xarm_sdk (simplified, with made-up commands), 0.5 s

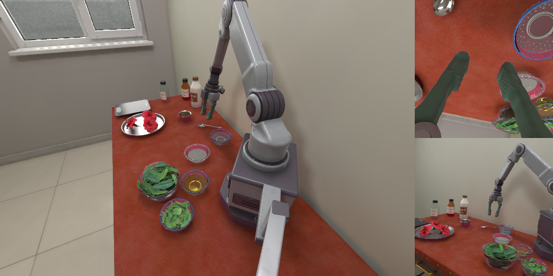R 291 -298 889, 14 18 -97, -79 62 0, 37. Camera 30 380 1318, 28 -73 -62, -94 -35 0
arm.set_servo_cartesian([290.9, -298.5, 889.1, 179.9, 13.0, -128.0])
arm.set_gripper_position(317)

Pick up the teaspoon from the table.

arm.set_servo_cartesian([283.7, -373.4, 838.5, 179.4, 14.2, -159.6])
arm.set_gripper_position(274)
